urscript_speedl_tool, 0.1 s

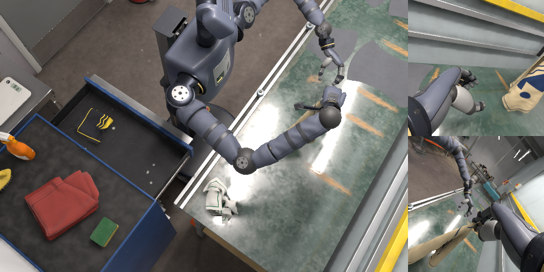R 434 1190 628, 18 96 21, 31 -26 91, 0, tips 13 54 118, 23 52 124, 3 59 126, -12 51 122, -28 52 109. L 527 1382 836, -32 63 -71, -87 9 48, 45, tips 15 -17 125, 21 -77 126, 4 -77 125, -13 -78 122, -27 -80 110. Base. Camera 1581, -1 92 38, 100 2 0

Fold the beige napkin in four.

speedl(in_tool([-0.063, -0.014, 0.038, -0.07, -0.17, 0.01]), a=5) # right
rq_move(255) # right
set_thumb([0.000, 0.000, 0.000]) # right
set_index([0.000, 0.000, 0.000]) # right
set_middle([0.000, 0.000, 0.000]) # right
set_ring([0.000, 0.000, 0.000]) # right
set_little([0.000, 0.000, 0.000]) # right
speedl(in_tool([-0.001, -0.017, 0.027, 0.12, 0.01, -0.17]), a=5) # left
rq_move(137) # left
set_thumb([0.000, 0.000, 0.000]) # left
set_index([0.000, 0.000, 0.000]) # left
set_middle([0.000, 0.000, 0.000]) # left
set_ring([0.000, 0.000, 0.000]) # left
set_little([0.000, 0.000, 0.000]) # left
set_base([0.000, 0.000, 0.00])
